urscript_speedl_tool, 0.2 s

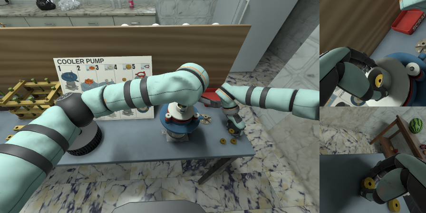R 342 538 312, 0 100 1, 59 1 -81, 17, tips 13 25 104, 20 55 105, 5 54 105. L 84 358 313, 0 100 0, -12 0 -99, 36, tips 13 -14 105, 20 -62 105, 5 -63 105. Base. Head -2 41. Camera 551, 0 76 65, 100 0 0

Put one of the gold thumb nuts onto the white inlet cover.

speedl(in_tool([0.000, 0.000, 0.000, 0.00, 0.00, 0.00]), a=5) # right
rq_move(250) # right
set_thumb([0.001, 0.010, -0.005]) # right
set_index([0.001, -0.005, -0.005]) # right
set_middle([0.000, -0.009, -0.004]) # right
speedl(in_tool([0.000, 0.002, 0.020, 0.00, 0.00, 0.00]), a=5) # left
rq_move(191) # left
set_thumb([0.000, 0.000, 0.000]) # left
set_index([0.000, 0.000, 0.000]) # left
set_middle([0.000, 0.000, 0.000]) # left
set_base([0.000, 0.000, 0.00])
set_head([0.00, 0.00])
